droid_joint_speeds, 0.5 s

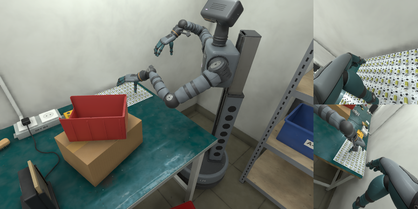R joints 99 88 -70 137 -86 68 -164, 357 -206 234, 17 -2 -99, 80 58 13, 96, tips 15 -12 123, 21 105 124, 4 106 125, -13 107 122, -28 104 102. L joints 54 16 -62 90 6 -67 58, 585 -7 69, 37 -6 -93, -92 13 -38, 96, tips 15 12 123, 21 -102 125, 4 -106 125, -12 -106 122, -28 -102 104. Torso joints 624. Camera 286 1009 714, 8 -79 -60, -99 -11 1

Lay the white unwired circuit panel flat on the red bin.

[0.00, 0.00, 0.00, 0.00, 0.00, 0.00, 0.00, 0.00, 0.000, 0.000, 0.000, 0.000, 0.000, 0.000, 0.000, 0.000, 0.000, 0.000, 0.000, 0.000, 0.000, 0.000, 0.000, -0.14, 0.00, -0.04, -0.07, -0.15, 0.12, 0.06, 0.00, 0.000, 0.000, 0.000, 0.000, 0.000, 0.000, 0.000, 0.000, 0.000, 0.000, 0.000, 0.000, 0.000, 0.000, 0.000, 0.000]
